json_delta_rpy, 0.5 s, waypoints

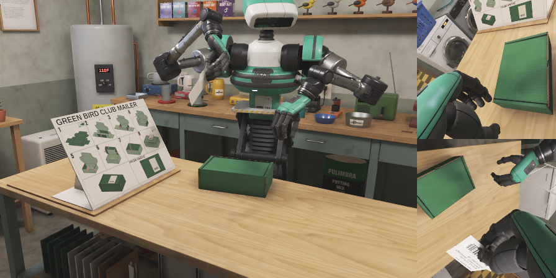R 526 -120 383, 61 -36 -71, 2 90 -43, 0, tips 15 42 124, 21 54 125, 3 52 125, -12 48 122, -28 50 109. L 519 146 200, 0 -1 -100, -58 81 -1, 36, tips 15 -21 124, 21 -72 125, 4 -72 125, -12 -74 122, -27 -75 109. Base. Camera 1717 240 522, -92 -28 -28, -29 96 0

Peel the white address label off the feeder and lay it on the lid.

{"right": {"position": {"x": 0.9, "y": 1.9, "z": -0.3}, "rotation": {"roll": -0.1, "pitch": 0.0, "yaw": 0.0}, "grip": 0.01, "thumb": {"thumb_x": -0.9, "thumb_y": 12.2, "thumb_z": -4.8}, "index": {"index_x": -0.7, "index_y": -7.6, "index_z": -2.9}, "middle": {"middle_x": 0.6, "middle_y": -4.8, "middle_z": -2.3}, "ring": {"ring_x": 0.0, "ring_y": -0.1, "ring_z": 0.0}, "little": {"little_x": 0.1, "little_y": 0.0, "little_z": 0.0}}, "left": {"position": {"x": 0.9, "y": 1.7, "z": -0.8}, "rotation": {"roll": -0.1, "pitch": 0.0, "yaw": 0.0}, "grip": 0.38, "thumb": {"thumb_x": 0.1, "thumb_y": 0.8, "thumb_z": 0.0}, "index": {"index_x": 0.0, "index_y": -0.3, "index_z": -0.2}, "middle": {"middle_x": 0.0, "middle_y": 0.3, "middle_z": 0.2}, "ring": {"ring_x": 0.0, "ring_y": 0.1, "ring_z": 0.0}, "little": {"little_x": 0.1, "little_y": 0.2, "little_z": 0.0}}, "base": {"forward": 0.1, "left": 0.4, "turn_left": 0.0}}
